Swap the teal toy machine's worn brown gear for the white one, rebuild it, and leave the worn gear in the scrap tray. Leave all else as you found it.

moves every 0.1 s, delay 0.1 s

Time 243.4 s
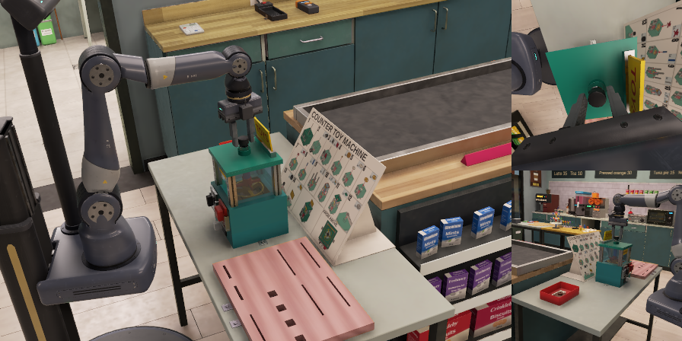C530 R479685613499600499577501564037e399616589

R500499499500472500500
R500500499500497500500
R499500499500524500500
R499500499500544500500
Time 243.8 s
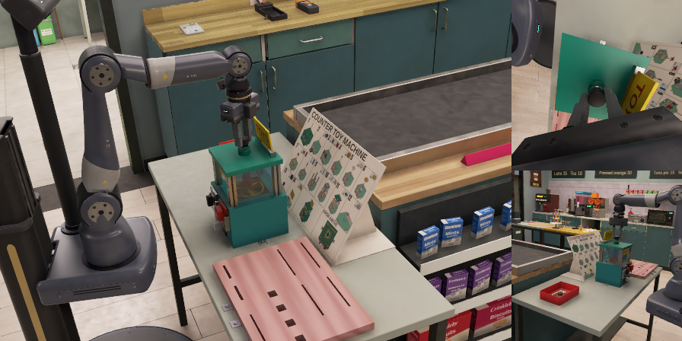C530 R479685613500600499570501571029e399616589

R499500499500552500500
R499500499500552500500
R499500499500553500500
R499500499500553500500
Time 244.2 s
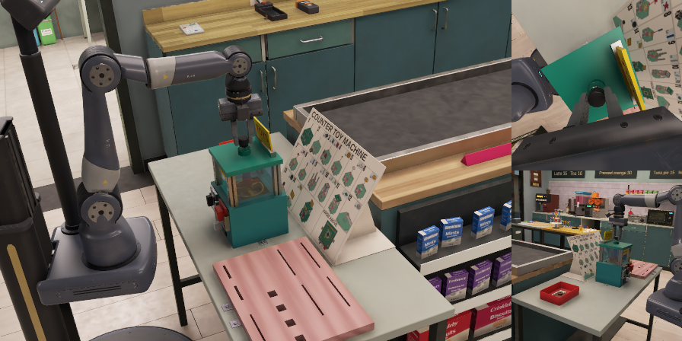C530 R479685613500600499600500501029e399616589

R499500499500553500500
R499500499500552500500
R499500499500553500500
R499500499500553500500
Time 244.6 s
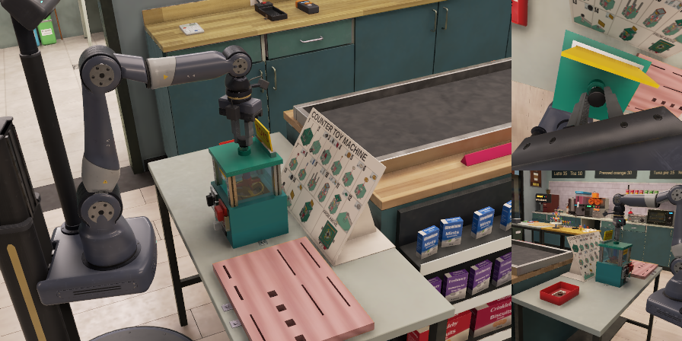C530 R479685613500600499571500430029e399616589

R499500499500553500500
R499500499500552500500
R499500499500553500500
R499500499500553500500
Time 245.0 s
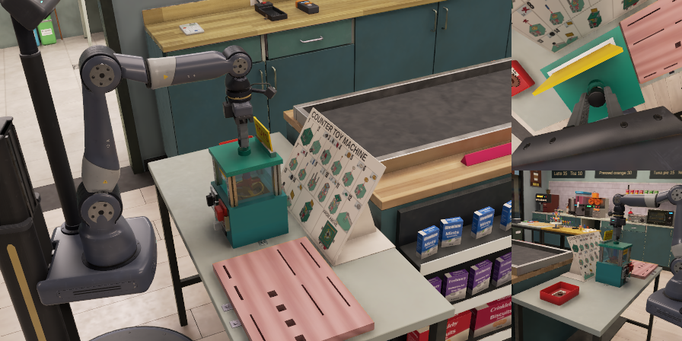C530 R479685613500600499501499400029e400616589

R498500499500553500500
R498500499500553500500
R499500499500552500500
R499500499500552500500
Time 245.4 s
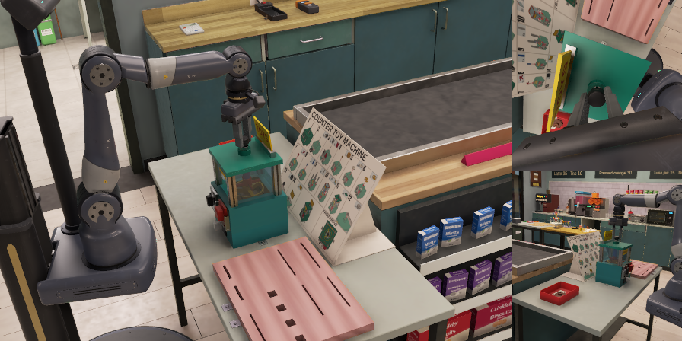C530 R479685613499600499429499430029e400616589

R499500499500552500500
R499500499500552500500
R499500500500553500500
R499500500500553500500
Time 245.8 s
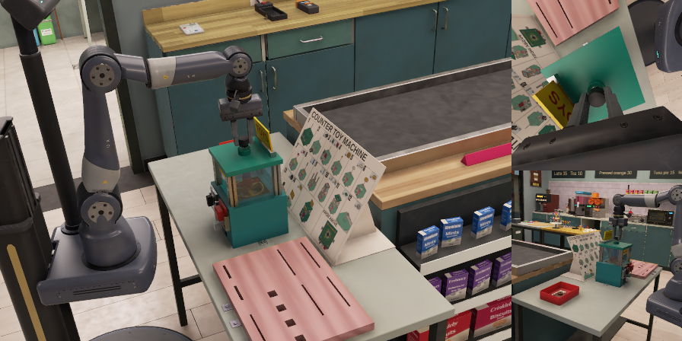C530 R479685613499600499400499500029e400616589

R499500500500553500500
R499500499500553500500
R499500499500553500500
R499500499500549500500
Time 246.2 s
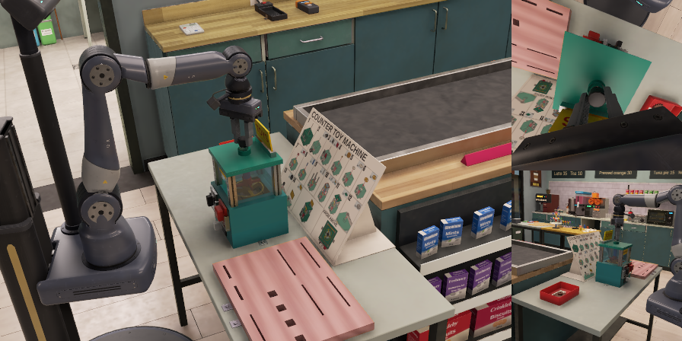C530 R479685613499600499430500572029e400616589

R499500499500530500500
R499500499500511500500
hold
hold
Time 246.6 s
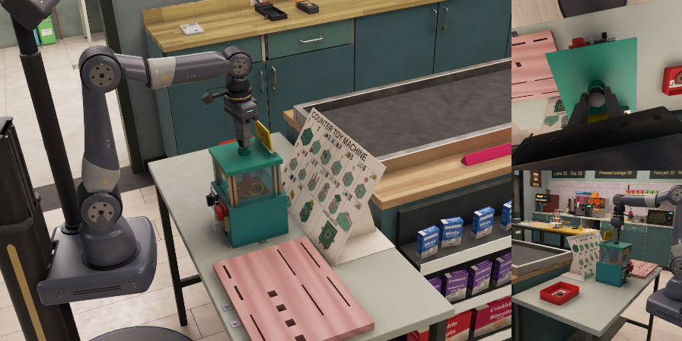C530 R479685613499600499452500588029e399616589

R499500499500497500510
R499500499500491500508
R499500499500474500500
R500499500500457500500
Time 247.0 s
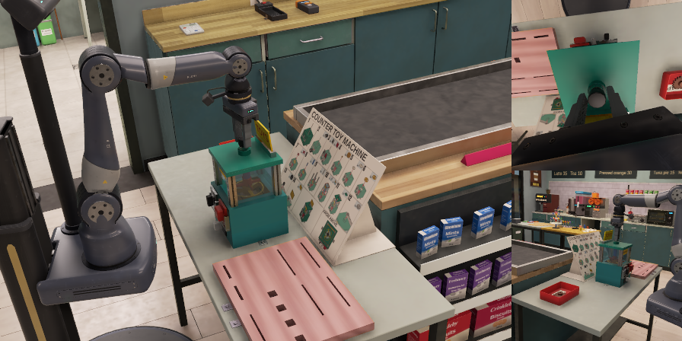C530 R479685613499600499437500577037e399616589

R500499500500449500500
R500499499500448500500
R500500499501447500500
R500500500501448500500
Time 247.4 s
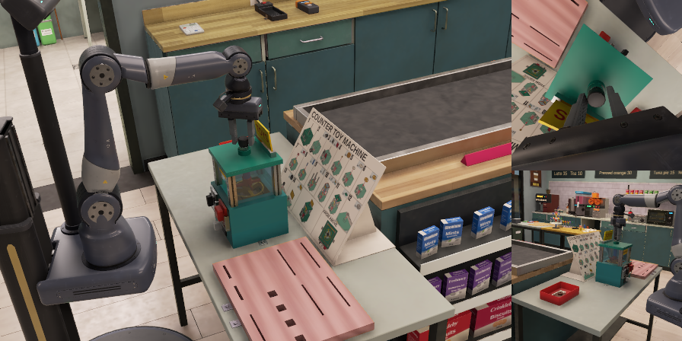C530 R479685613499600499401499511037e400616589

R499500500500448500500
R499499499500447500500
R500499499500447500500
R500499499500448500500
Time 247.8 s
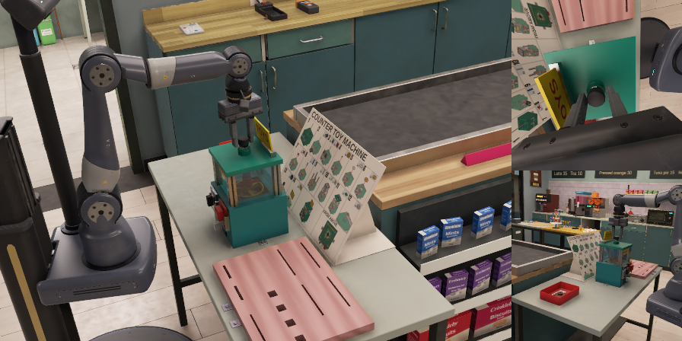C530 R479685613499600499422499437037e400616589

R500500499500448500500
R499500499501449500500
R499500500501447500500
R500499500500448500500
